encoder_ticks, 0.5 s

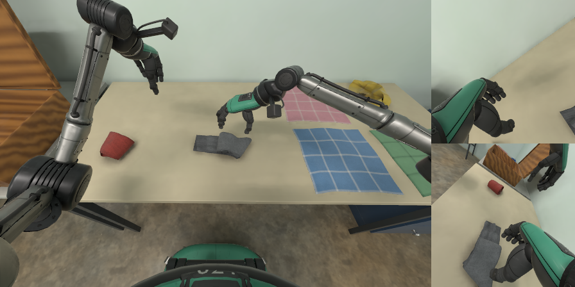R joints 71 45 -69 99 88 -59 -26, 505 -62 892, 1 4 -100, 30 95 4, 72, tips 15 3 124, 21 91 126, 4 90 125, -12 89 122, -27 91 109. L joints 53 21 -22 102 21 -103 27, 584 182 1005, 0 1 -100, -100 -6 0, 51, tips 15 -14 124, 21 -79 125, 4 -80 125, -12 -80 121, -27 -82 109. Torso joints 240. Base. Head 0 45. Camera 136 0 1284, 61 0 -79, 0 -100 0
2852,2557,1266,3176,3052,1381,1749,72,15,3,124,21,91,126,4,90,125,-12,89,122,-27,91,109,2656,2289,1802,3212,2291,872,2357,51,15,-14,124,21,-79,125,4,-80,125,-12,-80,121,-27,-82,109,240,0,0,2048,2049,2561

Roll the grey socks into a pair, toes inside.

2751,2544,1324,3113,3190,1457,1516,68,15,5,125,21,89,125,4,88,125,-12,88,122,-27,89,109,2656,2289,1802,3212,2291,872,2357,51,15,-14,124,21,-80,125,4,-81,125,-13,-80,121,-27,-82,109,240,0,0,2048,2049,2560
